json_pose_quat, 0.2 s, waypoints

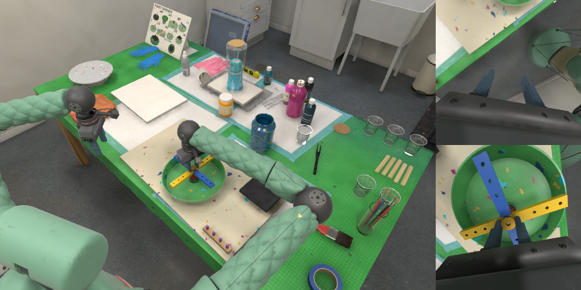R 672 4 129, 1 0 -100, -87 50 -1, 27. L 497 280 317, 0 -1 -100, -92 -39 0, 57. Base. Camera 8 -401 1061, 64 28 -72, 40 -92 0
{"right": {"position": [0.672, 0.004, 0.129], "rotation": [0.003, -0.500, 0.866, -0.003], "gripper": 0.027}, "left": {"position": [0.497, 0.280, 0.317], "rotation": [0.002, 0.834, -0.551, 0.002], "gripper": 0.057}, "base": [0.000, 0.000, 0.000]}

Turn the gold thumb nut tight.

{"right": {"position": [0.673, 0.003, 0.129], "rotation": [0.001, -0.420, 0.908, -0.003], "gripper": 0.015}, "left": {"position": [0.498, 0.281, 0.317], "rotation": [0.000, 0.837, -0.548, 0.001]}}
